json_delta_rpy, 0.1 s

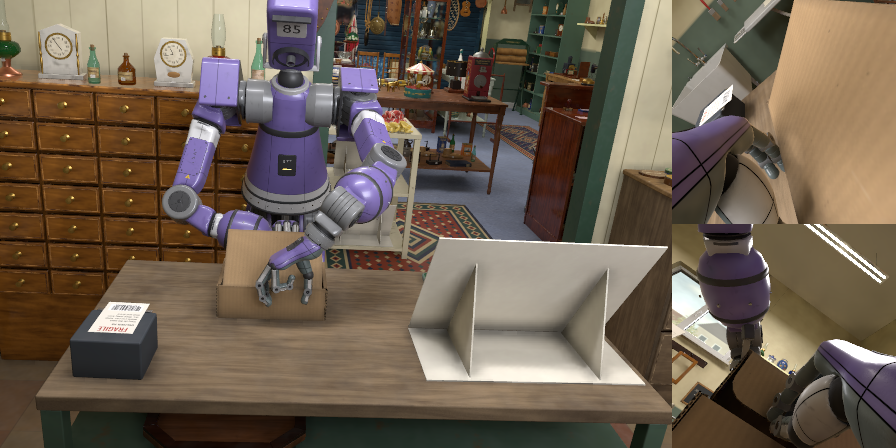R 482 21 94, 98 1 -21, 21 0 98, 0, tips 15 42 124, 24 50 125, 6 50 125, -10 41 61. L 640 18 59, 12 1 -99, -10 100 0, 59, tips 16 -10 124, 24 -83 125, 7 -84 125, -10 -40 66. Base. Camera 1776 22 630, -94 7 -33, 5 100 7

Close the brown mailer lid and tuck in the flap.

{"left": {"position": {"x": -2.1, "y": 0.1, "z": 8.9}, "thumb": {"thumb_x": -0.8, "thumb_y": 0.9, "thumb_z": 0.0}}}
